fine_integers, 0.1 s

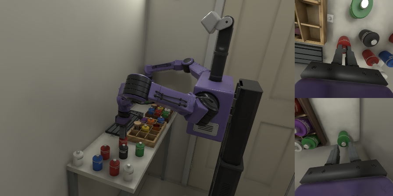R 581 -521 96, 0 -11 -99, 100 3 0, 30. L 462 156 72, 0 0 -100, -3 100 0, 15. Base. Camera 38 1038 677, 31 -88 -36, -93 -36 9
58114,-52132,9589,21388,21943,-1151,2976,46207,15595,7174,432,-31413,9,1474,0,0,0

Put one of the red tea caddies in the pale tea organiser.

58111,-52138,9593,21389,21944,-1146,2976,45743,14524,10729,435,-31419,36,875,0,-1,2
